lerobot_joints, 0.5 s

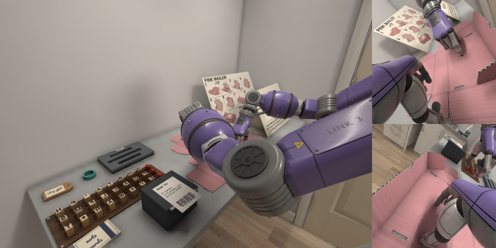R joints 60 22 -34 72 71 -82 -67, 505 -96 17, -4 0 -100, 2 100 0, 44, tips 15 7 125, 15 90 126, 6 44 73, -10 40 65. L joints 68 34 -51 80 80 -56 -47, 563 94 68, 14 -9 -99, -33 94 -13, 27, tips 16 -18 107, 16 -77 108, 6 -44 74, -10 -40 66. Torso joints 461. Base. Camera 177 614 449, 62 -68 -39, -73 -68 1
{"right_j1.pos": 59.8, "right_j2.pos": 22.0, "right_j3.pos": -34.1, "right_j4.pos": 72.0, "right_j5.pos": 70.8, "right_j6.pos": -82.3, "right_j7.pos": -66.7, "right_grip.pos": 46, "right_thumb_x.pos": 15.4, "right_thumb_y.pos": 7.3, "right_thumb_z.pos": 125.1, "right_index_x.pos": 14.7, "right_index_y.pos": 89.6, "right_index_z.pos": 125.8, "right_middle_x.pos": 6.3, "right_middle_y.pos": 43.7, "right_middle_z.pos": 72.6, "right_ring_x.pos": -9.9, "right_ring_y.pos": 40.3, "right_ring_z.pos": 64.6, "left_j1.pos": 68.0, "left_j2.pos": 34.1, "left_j3.pos": -50.7, "left_j4.pos": 80.4, "left_j5.pos": 79.6, "left_j6.pos": -55.6, "left_j7.pos": -47.4, "left_grip.pos": 29, "left_thumb_x.pos": 15.7, "left_thumb_y.pos": -17.8, "left_thumb_z.pos": 106.6, "left_index_x.pos": 16.0, "left_index_y.pos": -76.9, "left_index_z.pos": 107.8, "left_middle_x.pos": 6.3, "left_middle_y.pos": -43.6, "left_middle_z.pos": 74.3, "left_ring_x.pos": -9.9, "left_ring_y.pos": -40.2, "left_ring_z.pos": 65.9, "t1.pos": 461.0, "forward.pos": 0.0, "left.pos": 0.0, "turn_left.pos": 0.0}

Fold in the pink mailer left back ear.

{"right_j1.pos": 59.3, "right_j2.pos": 21.7, "right_j3.pos": -34.3, "right_j4.pos": 70.0, "right_j5.pos": 70.8, "right_j6.pos": -81.6, "right_j7.pos": -68.4, "right_grip.pos": 55, "right_thumb_x.pos": 14.6, "right_thumb_y.pos": 1.4, "right_thumb_z.pos": 124.4, "right_index_x.pos": 15.0, "right_index_y.pos": 93.3, "right_index_z.pos": 125.6, "right_middle_x.pos": 6.4, "right_middle_y.pos": 43.8, "right_middle_z.pos": 72.1, "right_ring_x.pos": -9.9, "right_ring_y.pos": 40.3, "right_ring_z.pos": 64.7, "left_j1.pos": 68.9, "left_j2.pos": 25.4, "left_j3.pos": -48.6, "left_j4.pos": 59.0, "left_j5.pos": 82.7, "left_j6.pos": -49.6, "left_j7.pos": -63.8, "left_grip.pos": 29, "left_thumb_x.pos": 15.8, "left_thumb_y.pos": -17.9, "left_thumb_z.pos": 106.6, "left_index_x.pos": 15.9, "left_index_y.pos": -77.6, "left_index_z.pos": 108.2, "left_middle_x.pos": 6.3, "left_middle_y.pos": -43.3, "left_middle_z.pos": 74.8, "left_ring_x.pos": -9.9, "left_ring_y.pos": -40.2, "left_ring_z.pos": 66.0, "t1.pos": 460.3, "forward.pos": 0.0, "left.pos": 0.0, "turn_left.pos": 0.0}
